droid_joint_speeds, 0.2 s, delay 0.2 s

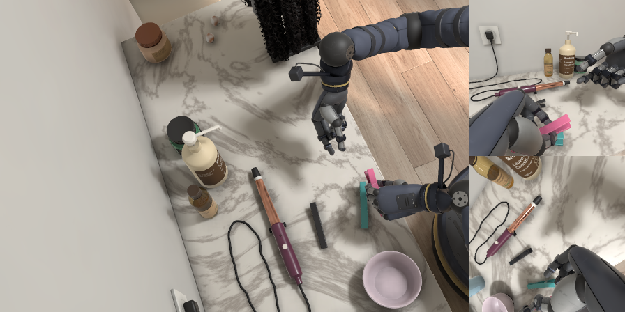R joints 34 40 -8 109 74 -99 111, 524 -209 145, 7 92 -38, 41 -37 -83, 18, tips 15 24 124, 15 70 126, 7 43 74, -10 40 66, -21 39 60. L joints 59 21 -82 120 9 -69 108, 472 -113 75, 17 -62 -77, -98 0 -22, 1, tips 16 -34 124, 16 -57 125, 7 -45 65, -10 -42 58, -22 -41 53. Torso joints 606. Camera 685 295 1338, 4 -44 -90, -93 32 -20

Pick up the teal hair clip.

[0.01, 0.00, 0.00, 0.00, 0.00, 0.00, 0.00, 0.81, 0.000, 0.000, 0.000, 0.000, 0.000, 0.000, 0.000, 0.000, 0.000, 0.000, 0.000, 0.000, 0.000, 0.000, 0.000, 0.00, -0.28, 0.02, -0.29, 0.42, -0.49, -0.05, 0.99, 0.000, 0.014, 0.004, -0.003, -0.004, 0.005, 0.000, 0.000, 0.000, 0.000, 0.000, 0.000, 0.000, 0.000, 0.000, -0.001]
